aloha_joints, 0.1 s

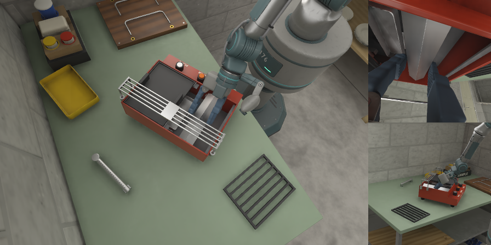R joints -8 33 125 -52 -20 36, 587 148 101, 50 34 -79, -48 88 8, 51. Torso joints 79. Base. Camera 830 322 714, -25 -30 -92, -87 49 7
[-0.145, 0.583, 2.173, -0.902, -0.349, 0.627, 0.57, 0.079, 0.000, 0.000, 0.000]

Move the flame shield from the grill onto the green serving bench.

[-0.145, 0.515, 2.174, -1.062, -0.310, 0.796, 0.46, 0.079, 0.000, 0.000, 0.000]
